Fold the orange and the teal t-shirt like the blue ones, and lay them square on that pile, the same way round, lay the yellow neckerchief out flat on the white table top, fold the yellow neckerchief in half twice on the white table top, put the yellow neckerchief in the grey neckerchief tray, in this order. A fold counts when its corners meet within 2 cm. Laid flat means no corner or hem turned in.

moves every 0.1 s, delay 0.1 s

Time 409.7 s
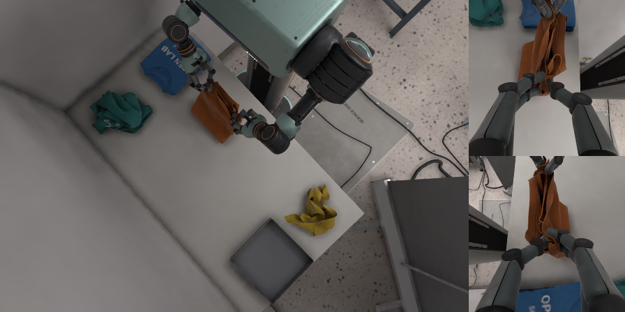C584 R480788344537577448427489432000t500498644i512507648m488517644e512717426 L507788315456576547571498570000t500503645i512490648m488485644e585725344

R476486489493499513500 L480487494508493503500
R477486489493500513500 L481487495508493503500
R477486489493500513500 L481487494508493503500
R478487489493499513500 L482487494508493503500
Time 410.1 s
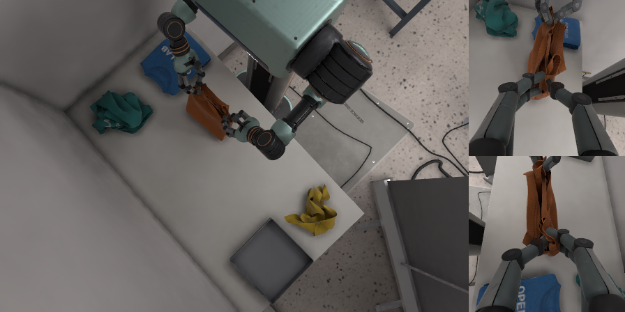C584 R470783339524577441432470433000t500498644i512507648m488517644e511717427 L499783313448569551564492576000t500503645i512490648m488485644e582728340

R478487489493499513500 L481487494508493503500
R478487489494499513500 L481487495508493503500
R478487490494499513500 L481487495508493503500
R479487490495499513500i500473486 L482488495508493503500
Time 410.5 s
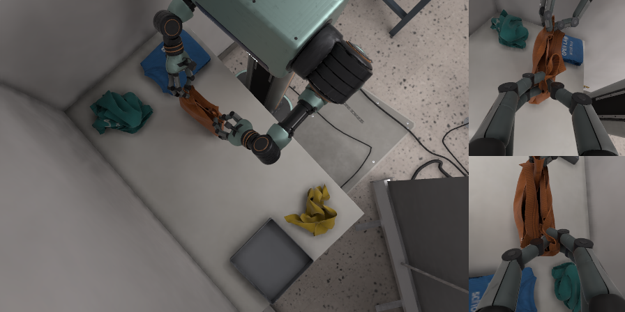C584 R461778334511574434440452436000t500499644i512507648m488517645e509718428 L491778311440560553557485581000t500503645i512490648m488485644e579730337

R479487490495500514500 L482488495507493503500
R479487489495500514500 L483488495507494502500
R479488489495499514500 L483487495507494502500
R479488490496499514500 L483487495507494502500
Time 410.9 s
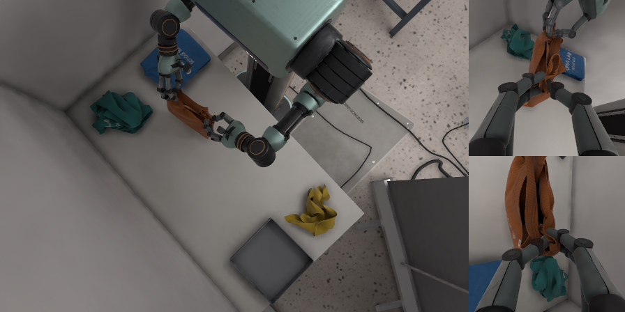C584 R451772330498570428451437440000t500499644i512507648m488517645e508719427 L483773309433553553549479584000t500503645i512490648m488486644e576732336

R479488490496500514500 L482488495507493502500
R479488490495500513500 L482488495507493502500
R480489490496499513500 L483488496507494502500
R483490491496499512500m500485494 L485489497506495502500
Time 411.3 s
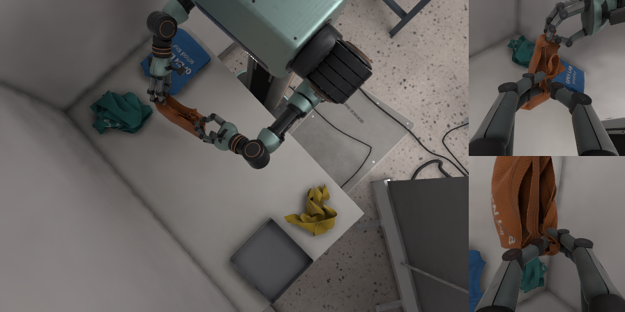C584 R442767325486564424465425444000t500499644i512507648m488517645e506721425 L476768306427546551542471586000t500503645i512490648m488486644e571733335

R486491493497500510500 L488491497504495502500
R491494496498500506500 L493495498503497501500
R495496498499500504500 L496496499502498501500
R498498499
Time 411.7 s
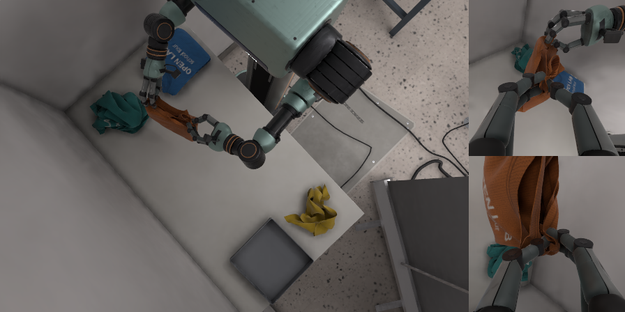C584 R436764322479558422476419446000t500499644i512507648m488517645e505723424 L470764305423541549538466586000t500503645i512490648m488486644e568734336

hold
hold
hold
hold
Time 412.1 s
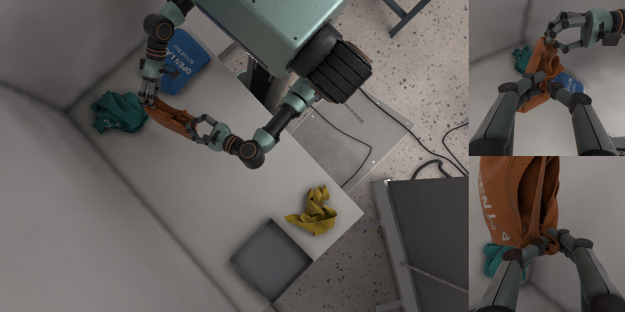C584 R436764322478558421478418447000t500499644i512507648m488517645e504723424 L470764305422540549537466586000t500503645i512490648m488486644e567734336

L501500500
R501499501 L502500500
hold
hold
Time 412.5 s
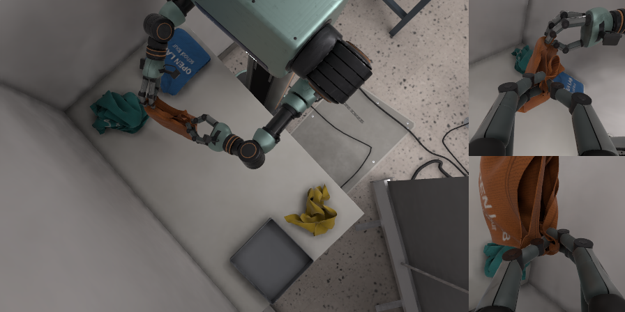C584 R436764322478558421477418447000t500499644i512507648m488517645e505723424 L470764305422540549537466586000t500503645i512490648m488486644e568734336

hold
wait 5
B497499497
B487495489
B474491477
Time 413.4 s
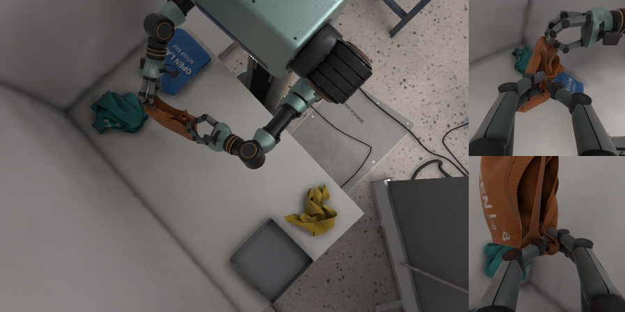C584 R436764322477558421477418447000t500499644i512507648m488517645e505723424 L470764305423540549537466586000t500503645i512490648m488486644e568734336

B461486466
B451483458
B442480451
B439480447
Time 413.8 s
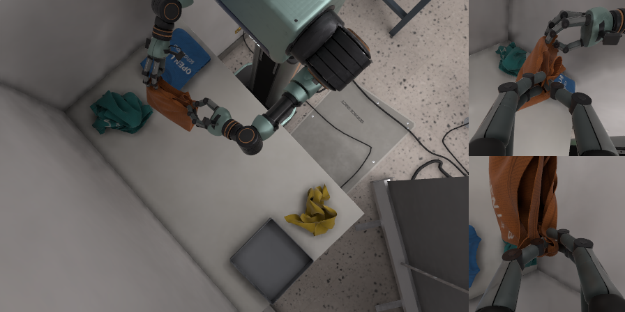C584 R439764343471558424473419449000t500499644i512507648m488517645e517722440 L472764323427540556545466583000t500503645i512490648m488486644e572734346

B436479444
R500500497 B439481447
B445482452
B447484453
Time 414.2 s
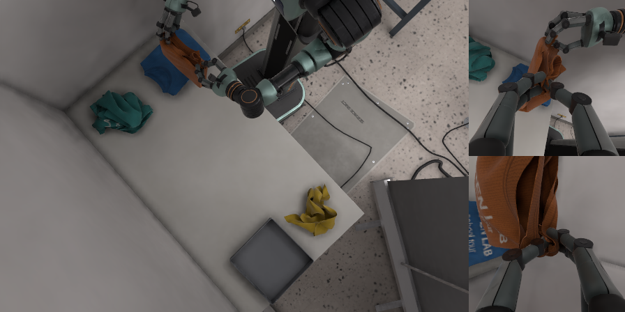C584 R449763380460557429466418454000t500499644i512507648m488517645e539723463 L479763355436540566556466576000t500503645i512490648m488486644e580734362

B458485465
B473489478
B488494490
R491502481501500499500
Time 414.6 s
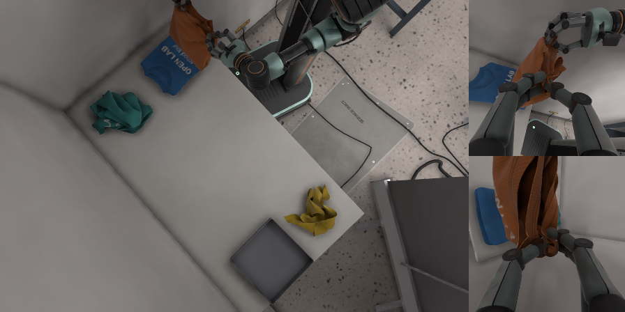C584 R462763409452556433461418459000t500499644i512507648m488517645e559722480 L489763381443540572564467569000t500503645i512490648m488486644e589733375

hold
hold
hold
hold
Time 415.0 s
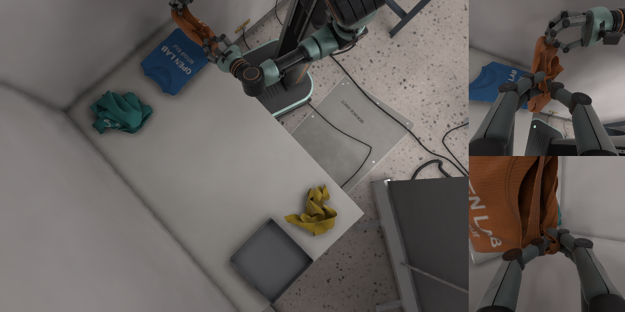C584 R458764401453558434460419457000t500499644i512507648m488517645e559723476 L484765373444539573564465568000t500503645i512490648m488486644e589734371

hold
hold
hold
hold
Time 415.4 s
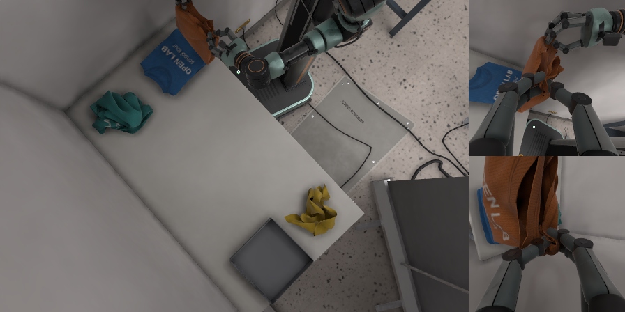C584 R461763407452557433461418458000t500499644i512507648m488517645e559723478 L487763379444540572564467569000t500503645i512490648m488486644e589734373

hold
hold
hold
hold
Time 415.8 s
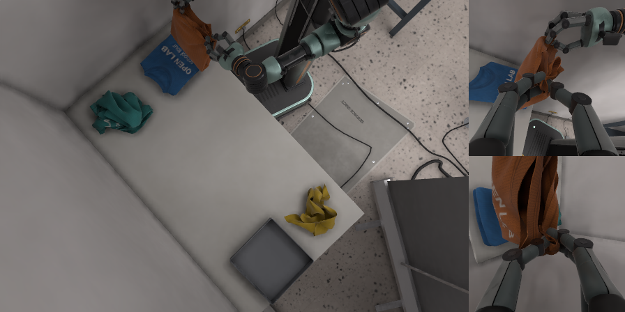C584 R460764404453558433461418458000t500499644i512507648m488517645e559723478 L486764376444540573564466569000t500503645i512490648m488486644e589734373

hold
L499500499
hold
hold
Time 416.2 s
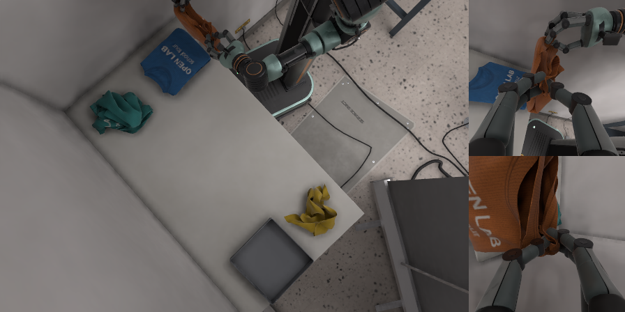C584 R460764405452557433461418458000t500499644i512507648m488517645e559723478 L486764377444540572564466569000t500503645i512490648m488486644e588734373

hold
hold
hold
hold
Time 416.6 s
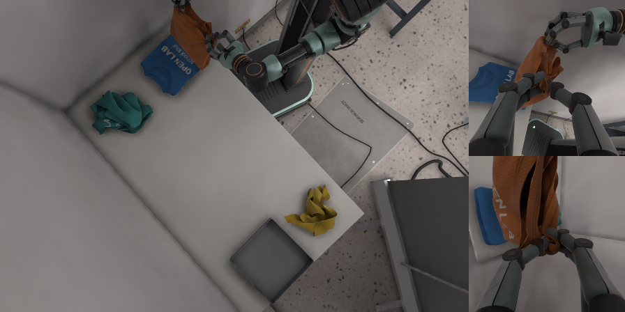C584 R460764405452557433461418458000t500499644i512507648m488517645e559723478 L486764377444540572564466569000t500503645i512490648m488486644e588734373

hold
hold
hold
hold
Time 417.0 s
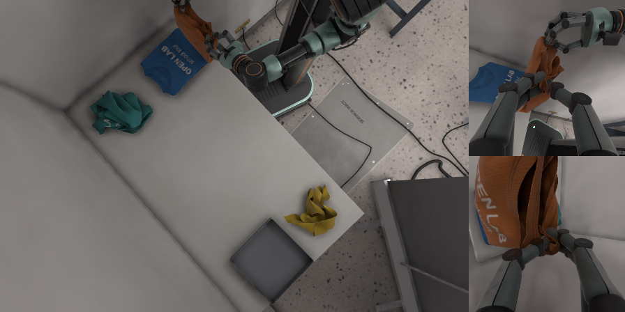C584 R460764405452557433461418458000t500499644i512507648m488517645e559723478 L486764377444540572564466569000t500503645i512490648m488486644e588734373

hold
hold
hold
hold
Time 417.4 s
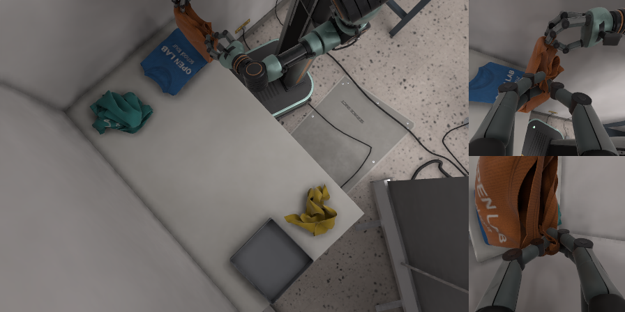C584 R460764405452557433461418458000t500499644i512507648m488517645e559723478 L486764377444540572564466569000t500503645i512490648m488486644e588734373

hold
hold
hold
hold
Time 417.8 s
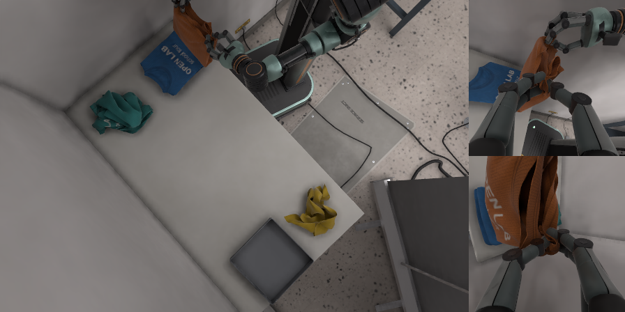C584 R460764405452557433461418458000t500499644i512507648m488517645e559723478 L486764377444540572564466569000t500503645i512490648m488486644e588734373

hold
hold
hold
hold
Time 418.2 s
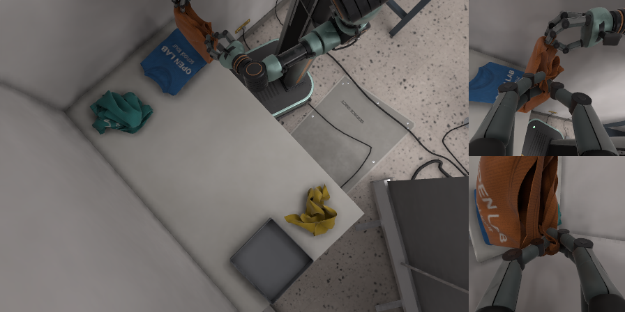C584 R460764405452557433461418458000t500499644i512507648m488517645e559723478 L486764377444540572564466569000t500503645i512490648m488486644e588734373

hold
hold
hold
hold
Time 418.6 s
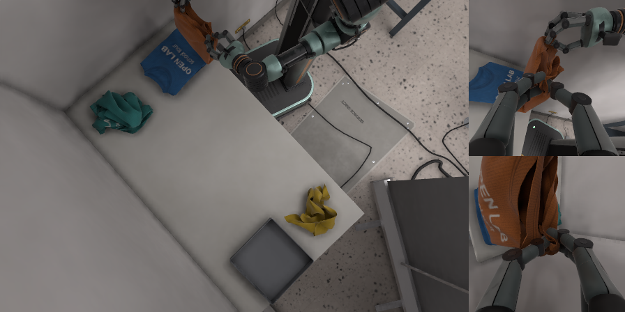C584 R460764405452557433461418458000t500499644i512507648m488517645e559723478 L486764377444540572564466569000t500503645i512490648m488486644e588734373

hold
hold
hold
hold
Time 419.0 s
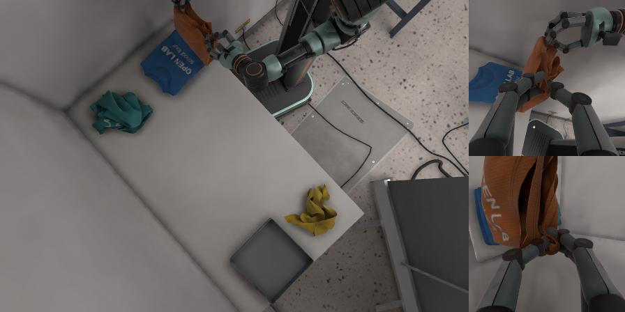C584 R460764405452557433461418458000t500499644i512507648m488517645e559723478 L486764377444540572564466569000t500503645i512490648m488486644e588734373

hold
hold
hold
hold
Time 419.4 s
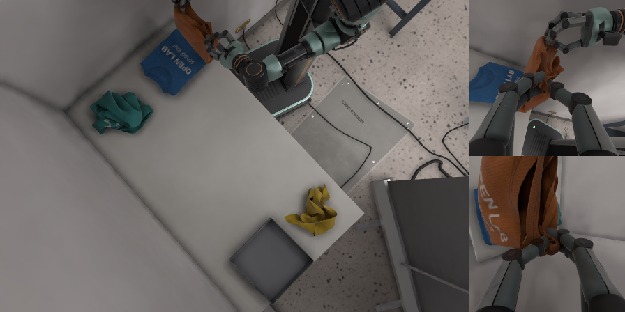C584 R460764405452557433461418458000t500499644i512507648m488517645e559723478 L486764377444540572564466569000t500503645i512490648m488486644e588734373

hold
hold
hold
hold
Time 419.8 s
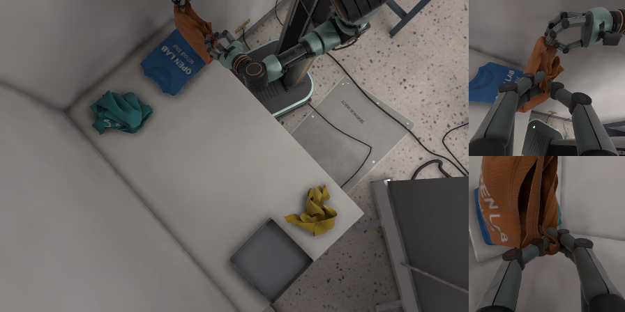C584 R460764405452557433461418458000t500499644i512507648m488517645e559723478 L486764377444540572564466569000t500503645i512490648m488486644e588734373

hold
hold
hold
hold
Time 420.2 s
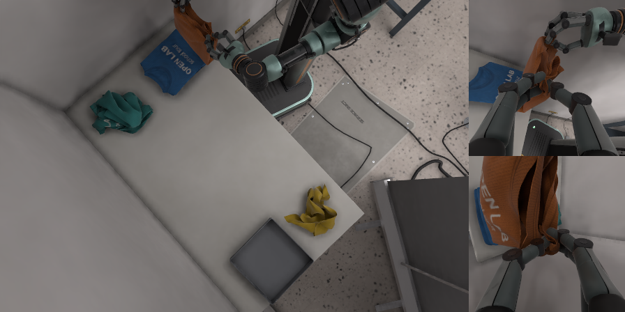C584 R460764405452557433461418458000t500499644i512507648m488517645e559723478 L486764377444540572564466569000t500503645i512490648m488486644e588734373

R500500501 L500500500501500499500
R501500502 L501500501
R501501503501501500500 L501501502503500497500
R502502504 L501503503504500495500
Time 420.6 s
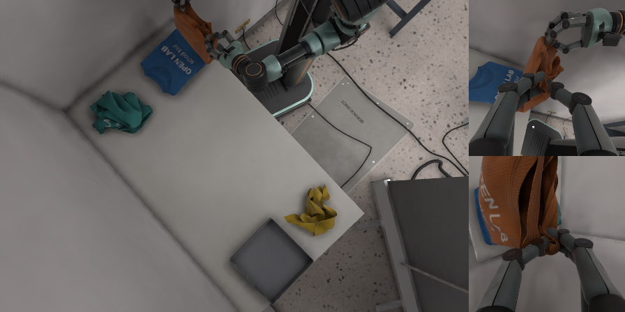C584 R460764405452557433461418458000t500499644i512507648m488517645e559723479 L486764377444540573564465568000t500503645i512490648m488486644e588734373

R502503505502502500500 L500504503506501493500
R502504506502502500500 L501505504507501493500
R502504506502502500500 L501505504507501492500
R502505506502502500500 L501506505508501491500
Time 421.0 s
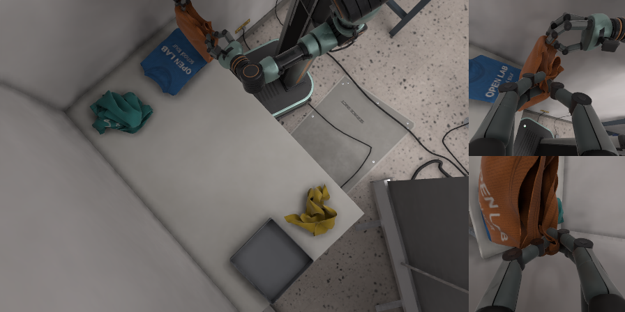C584 R461765407451559436459419457000t500499644i512507648m488517645e560722479 L487766379448538576561454565000t500503645i512491648m488486644e586735372

R502506506502502500500 L500506505508501491500
R502506505503502500500 L500506504508500492500
R501507505503502500500 L500508503508500492500
R500508505503502499500 L499510503508500493500
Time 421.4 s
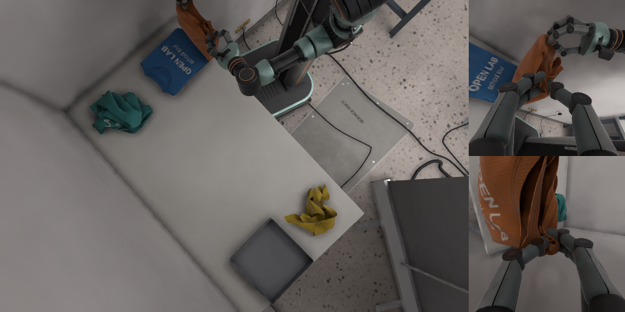C584 R461768410450561439458421455000t500499644i512507648m488517645e562721479 L487768381453536581555440558000t500503645i512491648m488486644e583736370

R499512505504501497500 L499513504507499495500
R497515505506500495500 L499517506506498497500
R494515503505500496500 L496517504503499498500
R491514500504501497500 L492515500500500498500
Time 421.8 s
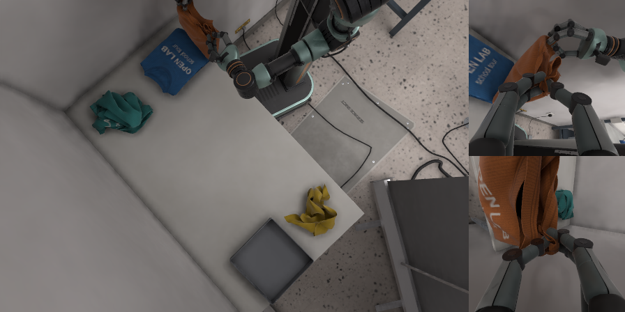C584 R461773412451566443455425451000t500499644i512507648m488517644e560722479 L486774383455530584550431552000t500503645i512491648m488486644e581737369

R488511495503501498500 L487510495498502499500
R485507490 L485507491497503499500
R484506488 L484505489496503500500
R485506488501501500500 L485505489496502500500
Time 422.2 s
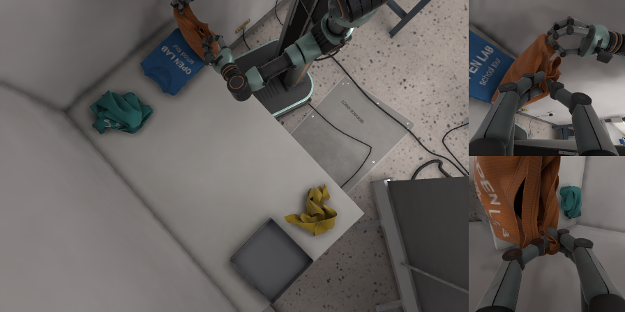C584 R456778410453570446452429449000t500499644i512507648m488517644e555727475 L482779382457532584550430552000t500503645i512491648m488486644e575738366

R485506489 L486506489495502500500
R486507490501501500500 L486507490495503500500
R486508490 L487508490494503500500
R487509490501500500500 L487509490494503500500
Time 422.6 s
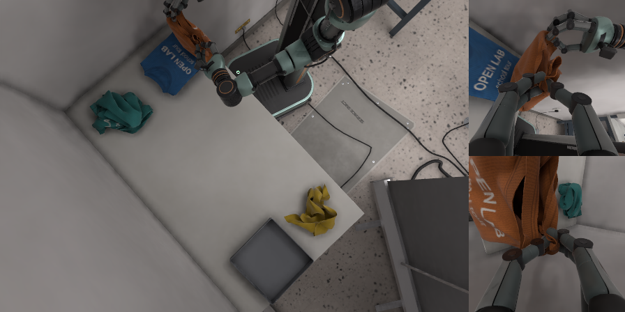C584 R449781405452571448452429448000t500499644i512507648m488517644e549731469 L475782377460537584552434554000t500503645i512491648m488486644e568739361

R487510490501500500500 L487509490493502501500
R487511490 L487510491493502501500
R488511491 L488510491494503501500
R488511491501501500500 L488510491494503501500
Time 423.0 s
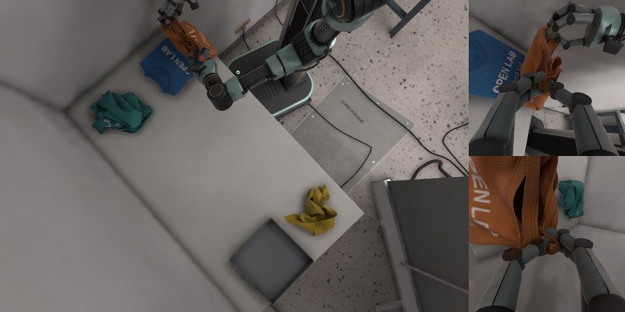C584 R444785401453572449451430448000t500499644i512507648m488517644e543734464 L470786373463545581554439558000t500503645i512490648m488486644e561739358

R488511490 L488511491494502501500
R489511490 L488511491494502501500
R489511491 L489511490493503500500
R488511490 L489510490493503500500
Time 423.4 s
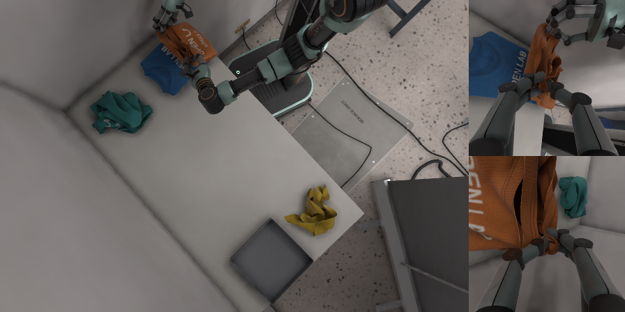C584 R438791397452572450451431447000t500499644i512507648m488517644e538736460 L464791369465551579557445560000t500502645i512490648m488486644e554739354

R488511490 L489510491493502500500
R489511490501500500500 L488511490493502500500
R490511490 L488511490493502500500
R489512490 L488511490493503499500
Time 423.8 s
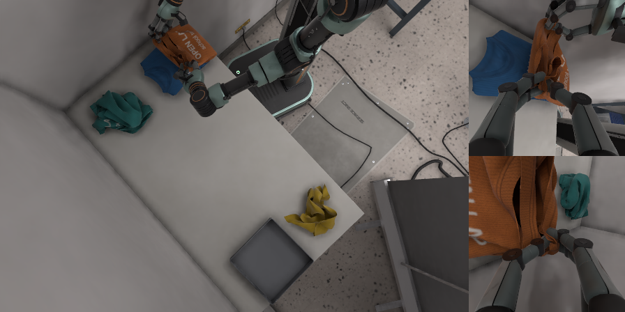C584 R433796393452572450451431447000t500499644i512507648m488517644e532738456 L459796365468558575560451563000t500502645i512490648m488486644e547737351

R489512490500500499500 L489511491493503499500
R489512490 L489510491493502500500
R491510492 L491509492494502500500
R494507494 L493507494496502500500
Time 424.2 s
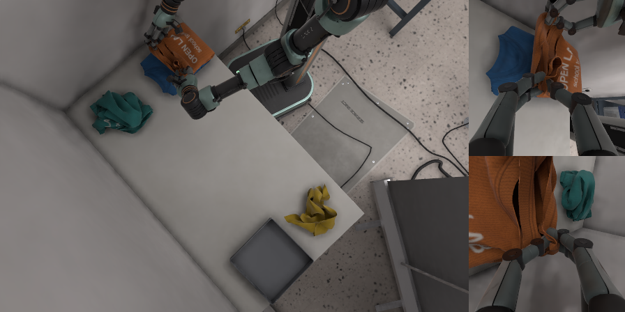C584 R428801388453573450450432447000t500499644i512507648m488517644e525739452 L454801360472565570562456565000t500502645i512490648m488486644e540735348

R496504496501501500500 L496504496497501500500
R498502498 L499503497
R499500499500500500500 L500501499499500500500
R500500500 L500499500499500500500
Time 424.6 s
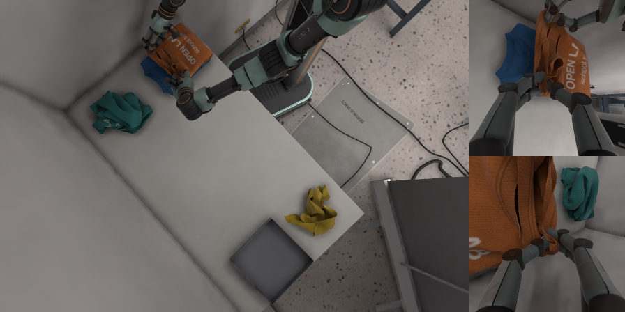C584 R426804386453574451450432446000t500499644i512507648m488517644e522739450 L452804358473568568563459566000t500502645i512490648m488486644e536734346

hold
R501499501
hold
hold
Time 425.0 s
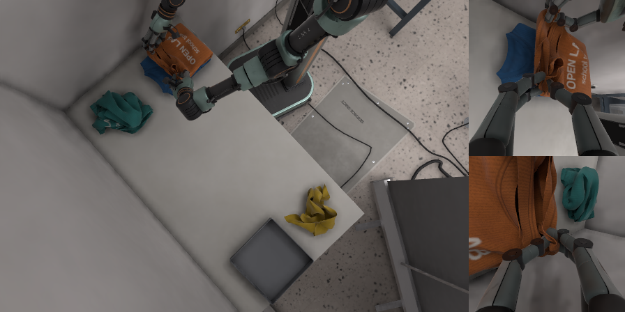C584 R426804386453573451450432447000t500499644i512507648m488517644e521739450 L452804358473569567563459566000t500502645i512490648m488486644e536733346

L502499500
R502499501 L502499501
hold
hold
hold
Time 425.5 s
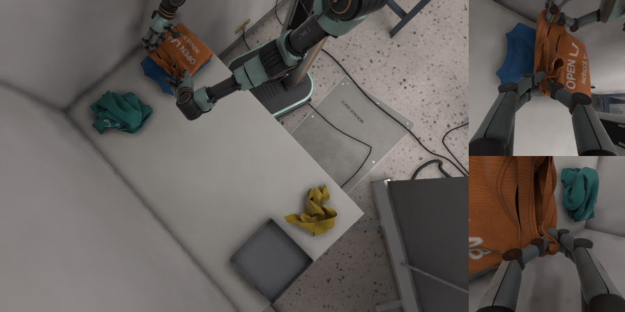C584 R426804386453573451450432447000t500499644i512507648m488517644e522739450 L452804358473569567563459566000t500502645i512490648m488486644e536734346

hold
R499499500 L500500499499500500500
R498501498 L498501498498500500500
R495503496 L496502496497501501500
R493505493501500500500 L493504494495502501500
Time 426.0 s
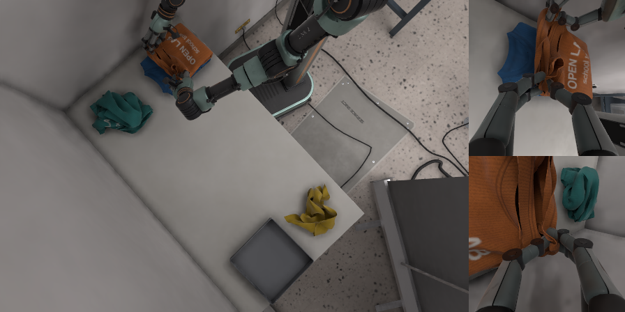C584 R426804386453573451450432447000t500499644i512507648m488517644e521739450 L451805358473570566563460567000t500502645i512490648m488486644e536733346

R492505492 L492505493494501501500
R492505492501500499500 L491505493494501501500
R492506493 L493505493494501501500
R492506493501500499500 L492505493494501501500
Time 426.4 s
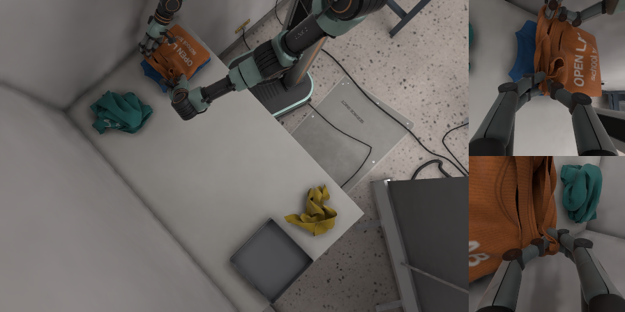C584 R422807382454574452449433446000t500499644i512507648m488517644e517739447 L448807355474574561565466568000t500502645i512490648m488486644e532732345

R492506493 L493506493494501500500
R493505493 L492505493494501500500
R494504494 L495503495495501501500
R497503496501500500500 L497502497
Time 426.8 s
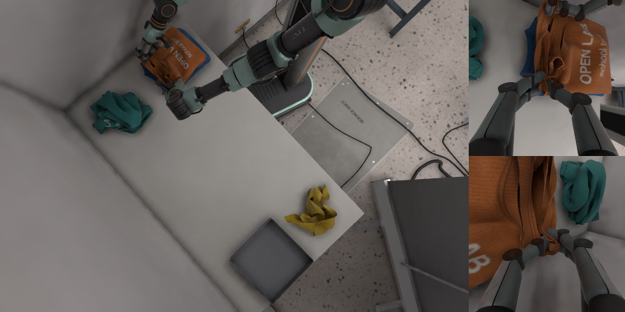C584 R419810379455575452449434445000t500499644i512507648m488517644e511739444 L444810352474579556566472570000t500502645i512490648m488486644e527729344

hold
R501499500 L500499499499500500500
hold
hold
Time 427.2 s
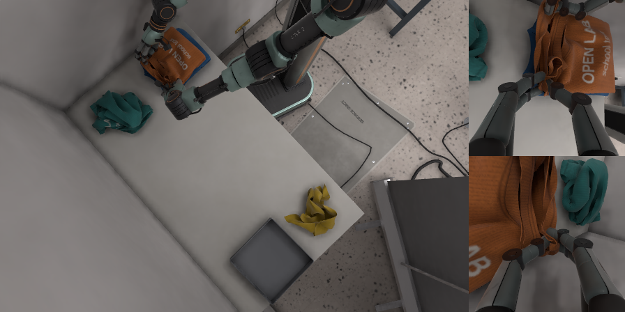C584 R418810378455576453449435444000t500499644i512507648m488517644e509738443 L443810351474580554566474570000t500502645i512490648m488486644e526729343

hold
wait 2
R502498502 L503497502501500500500
R504495504 L505495504502500500500
R508492508499500500500 L509492507505499500500
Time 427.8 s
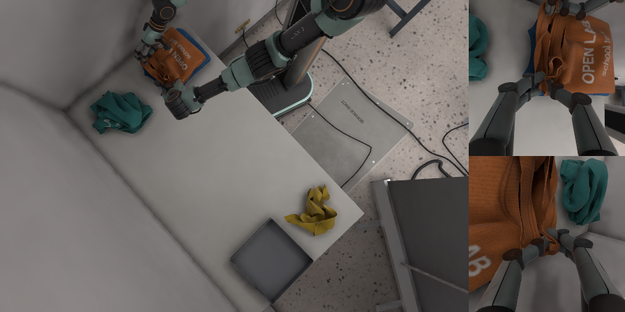C584 R418810378455576453449435445000t500499644i512507648m488517644e510738443 L444810351474580554566474570000t500502645i512490648m488486644e526729343

R511488511 L512489509507498500500
R514485513499500501500 L515486512508498500500
R516483514 L516484514509498499500
R517484515499500501500 L517484514510498499500
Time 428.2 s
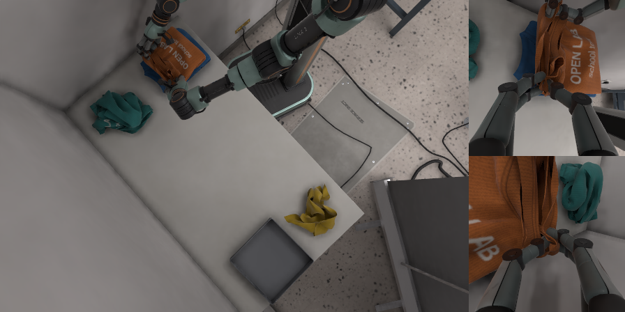C584 R422806382455575452449434445000t500500644i512507648m488517644e516739447 L448806355473575560565468569000t500502645i512490648m488486644e532732346

R516483515499500501500 L516484513511497500500
R516483514499500501500 L517484514511497500500
R516483514499500501500 L517484514510497500500
R517483514499500501500 L518484513509497500500
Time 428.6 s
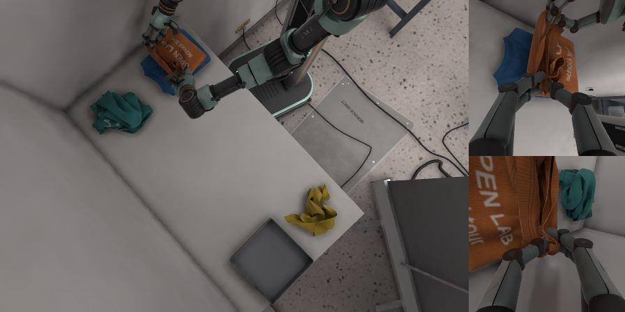C584 R428799388454574451450433446000t500500644i512507648m488517644e525739452 L454800360471566569562458566000t500502645i512490648m488486644e541735349

R517483514i500472485 L518484513508497500500
R517483514 L518484513508497500500
R517483514499500501500 L518484514509497500500
R517483513 L517484513509497500500
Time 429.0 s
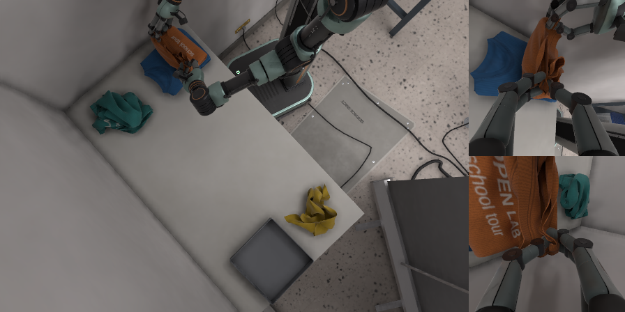C584 R435793394453573450450432446000t500500644i512507648m488517644e534737457 L461793366467557575559450563000t500502645i512490648m488486644e550738353

R518483513 L518484513509497500500
R518483513 L518485512508497500500
R518483513499500501500 L519485513508497499500
R517483513498500501500 L518484513508497499500
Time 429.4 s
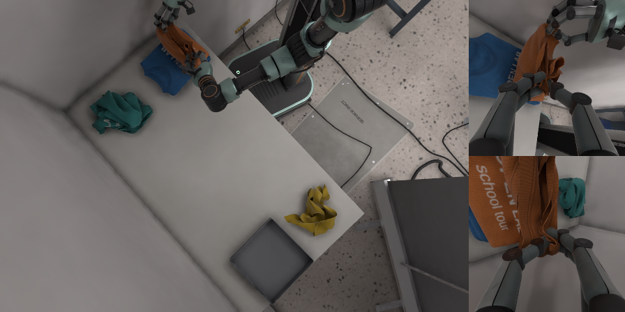C584 R442786400453572450451431447000t500500644i512507648m488517644e542735461 L468787371464548580556443560000t500502645i512491648m488486644e559739357

R517483513 L518483513508496500500
R518483513499500501500 L518484512507496500500
R519484513498499501500 L519485512507497499500
R520485513 L520486512508497499500
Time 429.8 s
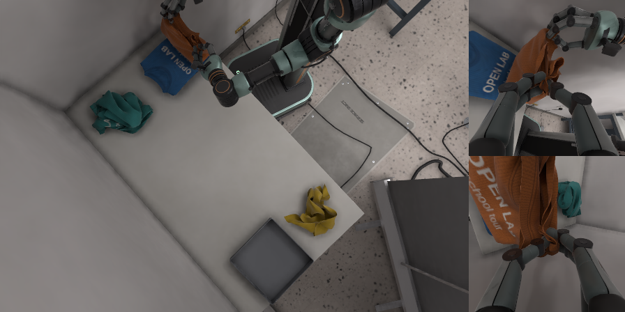C584 R449779405452571448452429448000t500500644i512507648m488517644e549731467 L475780376460540582552436556000t500502645i512491648m488487644e568739362

R520487513498499500500 L520488512508496500500
R519490511 L519490510507496500500
R517492509498499501500 L518493508506497500500
R513495507 L513495506504498500500
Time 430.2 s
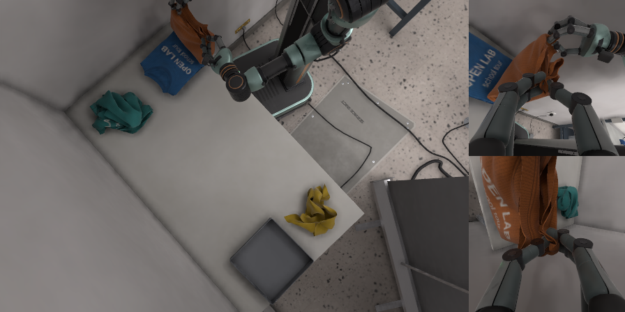C584 R457774410452569446452428449000t500500644i512507648m488517644e556726475 L482775381456532584549430552000t500502645i512491648m488487644e577738367

R509497504 L508497503503498500500
L503499501
hold
hold
